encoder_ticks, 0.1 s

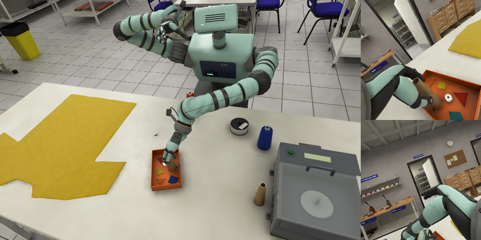R joints 149 83 -70 130 -143 86 -59, 484 -80 1240, 59 76 -27, 80 -54 26, 81, tips 13 -10 103, 18 89 104, 3 90 105. L joints 121 29 -88 58 -120 61 -129, 740 -61 893, 8 -25 -96, -99 4 -9, 36, tips 12 -15 104, 20 -63 105, 5 -64 105. Torso joints 91. Camera 1198 223 1563, -67 -31 -68, -33 94 -11
3745,2989,1255,3530,417,3028,1375,81,13,-10,103,18,89,104,3,90,105,3426,2373,1052,2706,681,2741,575,36,12,-15,104,20,-63,105,5,-64,105,91

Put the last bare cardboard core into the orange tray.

3745,2989,1255,3530,417,3028,1375,81,13,-10,103,18,89,104,3,90,105,3449,2371,1046,2696,689,2766,556,39,13,-13,104,20,-65,105,5,-65,105,91
